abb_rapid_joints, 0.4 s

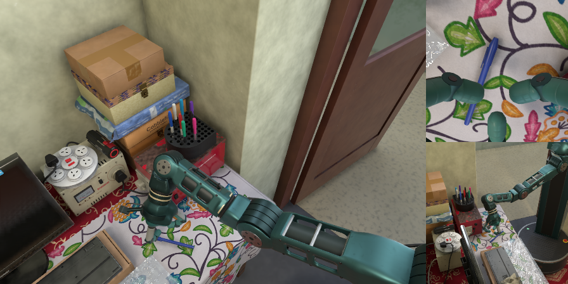R joints 33 63 43 40 -105 92, 608 -277 61, 4 -2 -100, -42 -91 0, 27, tips 0 -22 136, 19 11 137, -19 11 137. Torso joints 490. Camera 457 119 901, 0 -66 -75, -100 0 0
MoveAbsJ [32.7,62.7,43.1,40.4,-104.7,91.8], vmax, fine, tool0;
g_MoveTo 27.3;
Set_thumb [0.0,-22.4,136.3];
Set_index [18.8,10.9,136.5];
Set_middle [-18.8,10.9,136.5];
Set_torso [489.7];

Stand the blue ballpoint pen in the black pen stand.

MoveAbsJ [32.8,62.9,44.1,40.7,-105.7,92.6], vmax, fine, tool0;
g_MoveTo 27.8;
Set_thumb [0.0,-22.7,136.7];
Set_index [18.8,11.5,136.7];
Set_middle [-18.8,11.5,136.7];
Set_torso [457.1];
